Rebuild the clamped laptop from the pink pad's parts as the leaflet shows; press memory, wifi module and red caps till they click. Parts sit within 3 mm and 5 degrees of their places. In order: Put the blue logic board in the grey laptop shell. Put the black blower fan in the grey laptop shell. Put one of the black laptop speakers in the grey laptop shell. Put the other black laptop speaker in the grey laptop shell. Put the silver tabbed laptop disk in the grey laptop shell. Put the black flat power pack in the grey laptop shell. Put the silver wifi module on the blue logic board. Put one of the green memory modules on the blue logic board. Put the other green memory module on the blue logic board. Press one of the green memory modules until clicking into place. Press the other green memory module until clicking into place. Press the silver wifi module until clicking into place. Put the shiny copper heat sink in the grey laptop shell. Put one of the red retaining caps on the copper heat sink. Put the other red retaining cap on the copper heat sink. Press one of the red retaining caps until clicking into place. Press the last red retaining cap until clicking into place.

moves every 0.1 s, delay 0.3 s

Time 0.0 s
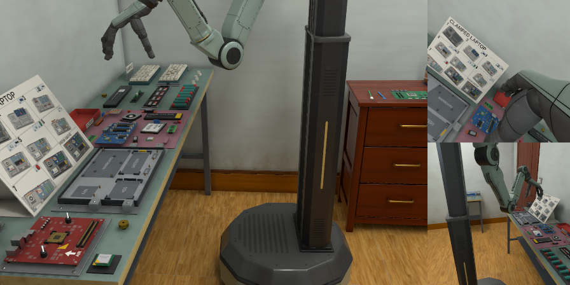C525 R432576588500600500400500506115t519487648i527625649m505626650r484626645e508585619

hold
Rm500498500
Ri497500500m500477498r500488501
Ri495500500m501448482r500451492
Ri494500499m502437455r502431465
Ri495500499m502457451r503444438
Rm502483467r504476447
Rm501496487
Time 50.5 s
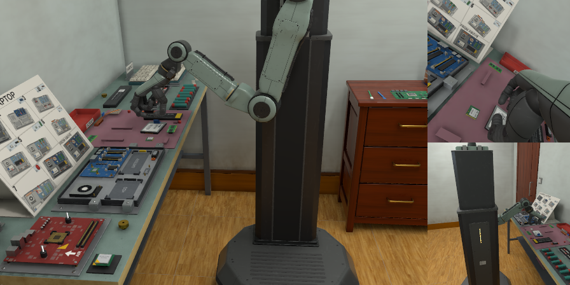C525 R439639617502600494401503515011t522534629i524578631m508552589r487549580e540625595

R489502560502500501500
R489503559502500501500
R489504557503501501500
R491505549
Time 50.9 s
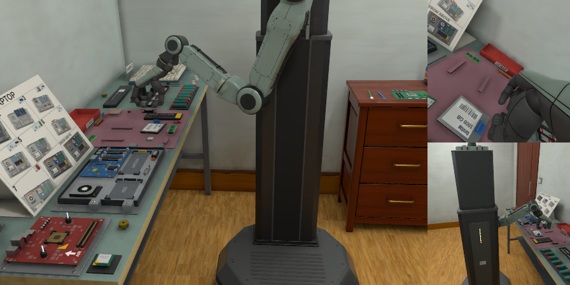C525 R434639643502600496401502516011t522535629i524578631m508552589r487549580e532621605

R495504529
R498502510
hold
hold
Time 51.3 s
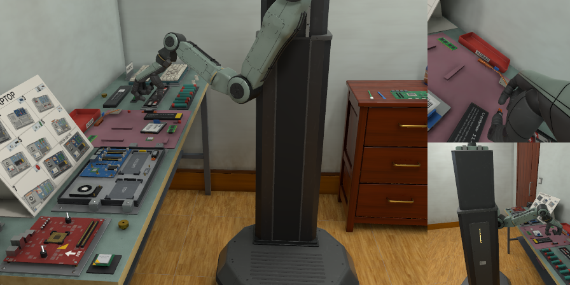C525 R431641666501600498401501516011t522535629i524578631m508552589r487549580e525616617

hold
R500499501501506500500t500501500i500499500
R500499501501513500500t500502499i500497499r500500499
R501499501500519500500t500501500i500499500r500499500
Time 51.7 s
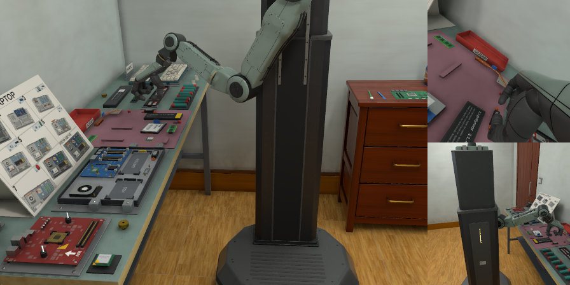C525 R430642667501600499401501516011t522535629i524578631m508552589r487549580e524615619

R501499501500523500500r500500501
R501500503500527501500r500500501
R501501503501530500500
R501501503501532500500
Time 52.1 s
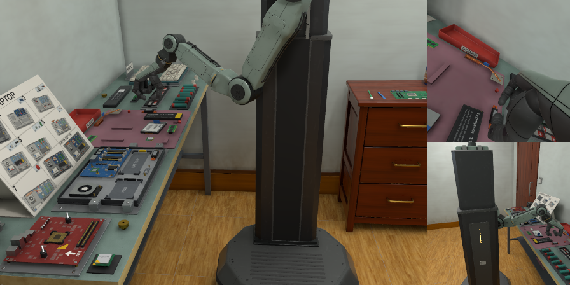C525 R431641668500600499407501538009t522536629i524577631m508552589r487548579e525616616

R501500503501533500500
R501501503501533500500
R500502503501533499500
R501503503500533499500
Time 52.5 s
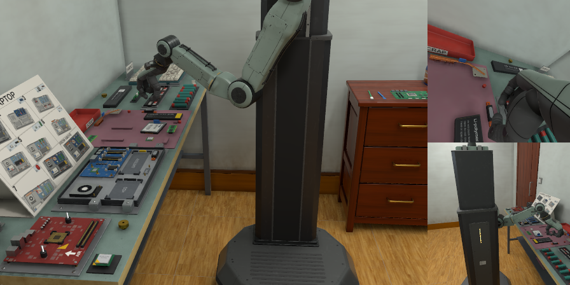C525 R431641669499600499434500575009t522536629i524577631m508552589r487548580e524617611

R501503503500532500500
R501504503500528499500
R500504503500524499500
R500506502500520499500
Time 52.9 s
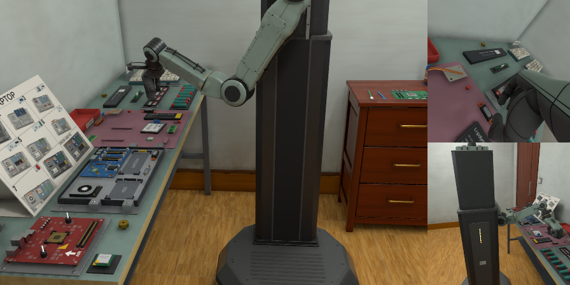C525 R432642671499600500479500598009t522536629i524577631m508552589r487548580e518615609

R500507501501515499500
R501504501501508500500
R501501500500502500500
hold
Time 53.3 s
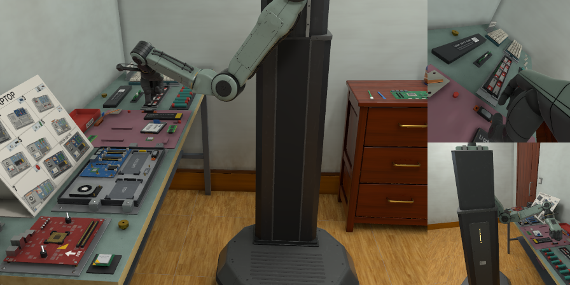C525 R432645672500600500513500599009t522536629i524577631m508552589r487548580e510610610

hold
R495507501
R491514502499500500500
R492517501
